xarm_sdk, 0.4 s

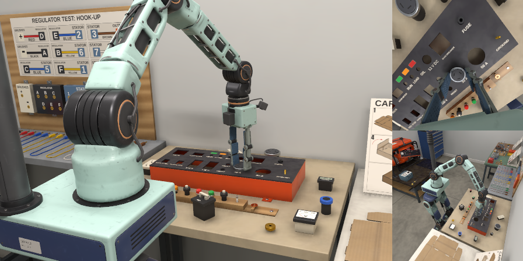R 579 -69 90, 1 0 -100, -50 -87 -1, 45. Base. Camera -578 -494 560, 86 43 -28, 43 -90 -6
arm.set_servo_cartesian([578.9, -68.6, 90.2, -179.7, -0.6, -29.9])
arm.set_gripper_position(275)
base.move(0.0, 0.0, 0.0)

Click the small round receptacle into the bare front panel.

arm.set_servo_cartesian([579.0, -67.4, 66.3, -180.1, -0.4, -29.8])
arm.set_gripper_position(209)
base.move(0.1, 0.0, 0.0)
